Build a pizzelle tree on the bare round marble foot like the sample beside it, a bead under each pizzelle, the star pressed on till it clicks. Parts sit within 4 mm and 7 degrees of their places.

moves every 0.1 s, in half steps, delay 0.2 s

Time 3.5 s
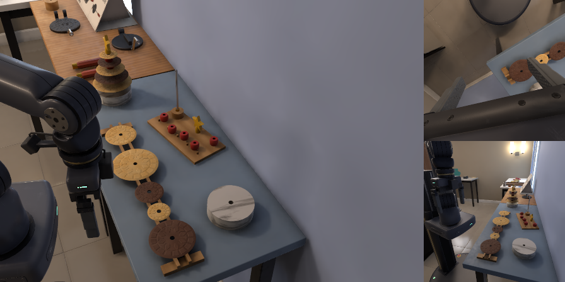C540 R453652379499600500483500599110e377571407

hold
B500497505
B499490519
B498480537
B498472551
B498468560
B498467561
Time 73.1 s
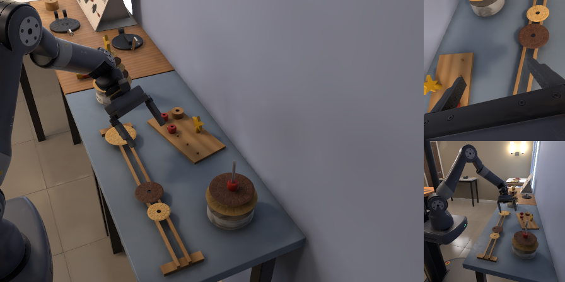C540 R460691481557570457440500420108e406594445

R422520566501504502500
R426526561501506502500
R448530543
R480534517500504500500
R499528498
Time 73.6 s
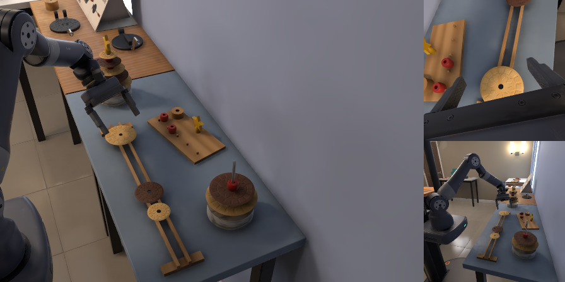C540 R440698499554571455436500423108e397604457

hold
hold
R501498497
hold
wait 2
R501498497
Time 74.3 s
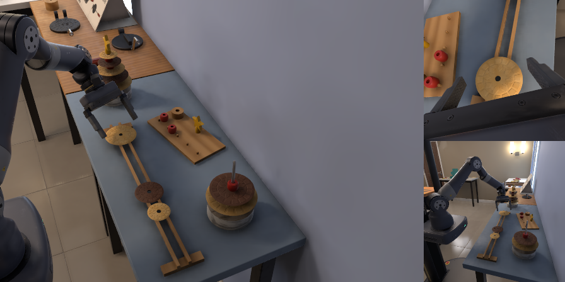C540 R440701498554571454435500424108e398607459

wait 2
R503510496
R503524494
R503534496
R501534497
R499526498
R499514498
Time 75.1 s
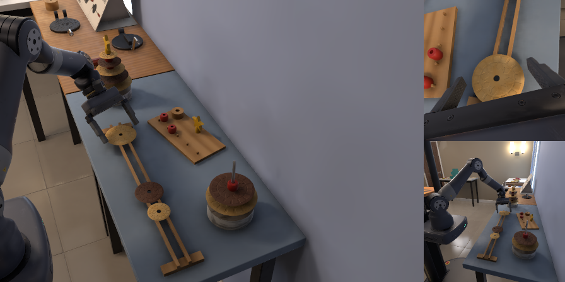C540 R441708498554570454435500424108e399610461

hold
hold
R501500497500500500497
hold
R499498498500500500497
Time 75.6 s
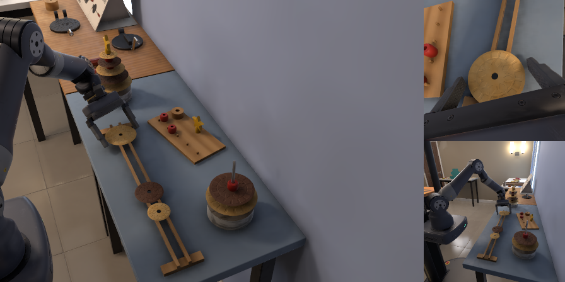C540 R441710498554570454435500424105e399611462

R499498498
R499498498502500499497
hold
R499498498500500500497
hold
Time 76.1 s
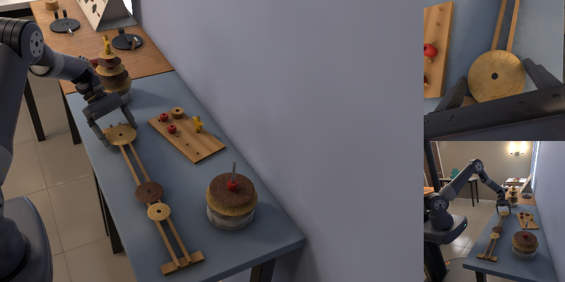C540 R441709498554571454435500424099e398611462

R501500497500500500497
hold
R501498497500500500497
hold
R499496498501500502497
R501482497
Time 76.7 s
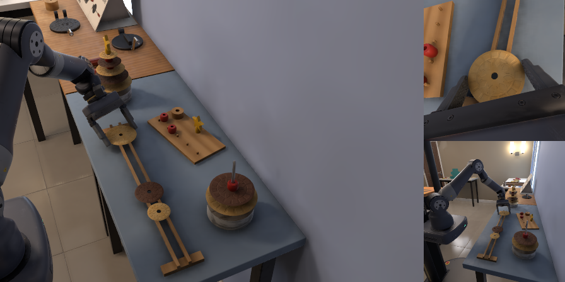C540 R441709498554570454435500424093e399611462

R503464494
R516442483500498500497
R532426470
R553432450500496500500
R567448438499496498500
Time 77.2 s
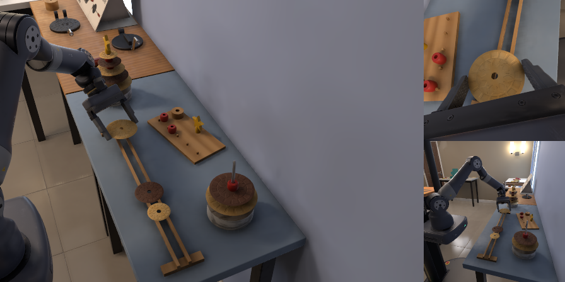C540 R444698495554571455436500423092e400603456

R573456432499494498500
R573458432500494500500
R575458432500494500500
R575456432
R573456432499496498500
